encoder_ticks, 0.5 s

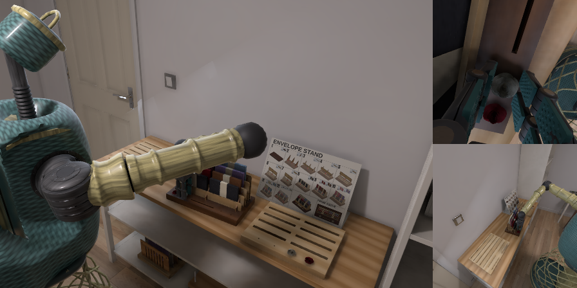R joints 99 22 60 112 -91 -62 -21, 617 32 840, 0 0 -100, -95 -31 0, 31. Torso joints 684. Base. Camera -136 -992 1744, 61 65 -45, 74 -67 3
3180,2302,2730,3317,1010,1339,1810,31,684,0,0,2048

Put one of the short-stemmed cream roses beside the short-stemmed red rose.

3172,2301,2725,3312,1004,1350,1808,26,684,0,0,2048
